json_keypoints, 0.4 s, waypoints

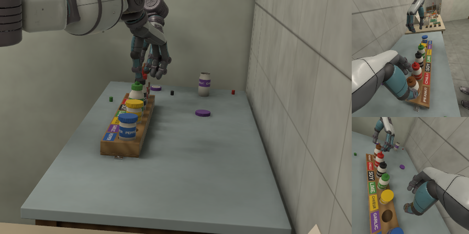R 678 70 216, 0 0 -100, 56 83 0, 46, tips 21 25 153, 34 91 154, 9 91 155. L 578 429 161, -24 -23 -94, -65 76 -2, 63, tips 21 -16 153, 34 -100 155, 9 -100 155. Base. Camera 1040 -1432 554, -17 94 -29, 98 20 7
{"right": {"points": [677.8, 69.0, 335.8, 659.7, 42.2, 215.6, 696.2, 96.9, 215.9], "thumb": [21.4, 24.9, 153.5], "index": [33.7, 91.1, 154.4], "middle": [9.3, 90.8, 154.8]}, "left": {"points": [607.1, 456.2, 274.2, 551.3, 460.2, 160.2, 605.2, 397.0, 161.9], "thumb": [20.9, -16.4, 153.2], "index": [33.6, -99.8, 154.6], "middle": [9.1, -99.9, 154.8]}, "base": [0.0, 0.0, 0.000]}

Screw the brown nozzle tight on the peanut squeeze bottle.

{"right": {"points": [645.2, 189.3, 334.3, 640.9, 157.8, 214.2, 649.7, 221.2, 214.3], "thumb": [21.4, 25.8, 153.5], "index": [33.7, 89.5, 154.4], "middle": [9.3, 89.9, 154.8]}, "left": {"points": [622.1, 486.9, 252.3, 546.3, 456.5, 155.0, 611.7, 405.0, 155.7], "thumb": [21.0, -16.1, 153.2], "index": [33.5, -100.0, 154.6], "middle": [9.1, -99.8, 154.8]}, "base": [-0.2, 0.0, 0.000]}
